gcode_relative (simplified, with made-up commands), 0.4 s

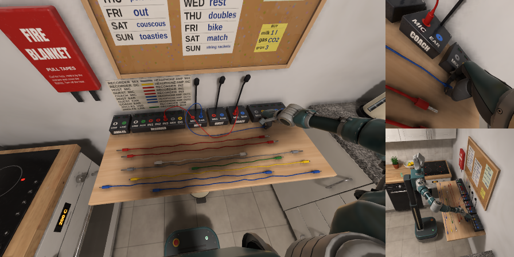R 571 -469 940, 1 -18 -98, 100 1 0, 0, tips 15 35 124, 16 57 124, 7 44 64, -10 41 57, -22 40 52. Base. Head -7 52. Camera 127 -15 1541, 62 -7 -78, -12 -99 0

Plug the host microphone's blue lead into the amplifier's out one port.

G91 G1 X-0.1 Y0.5 Z10.4 A0.0 B0.0 C0.0 S0.0
M100 (index) 0.2 -1.2 -0.7
M100 (middle) 0.1 1.0 -0.8
M100 (ring) 0.1 1.0 -0.9
M100 (little) -0.4 1.0 -0.8
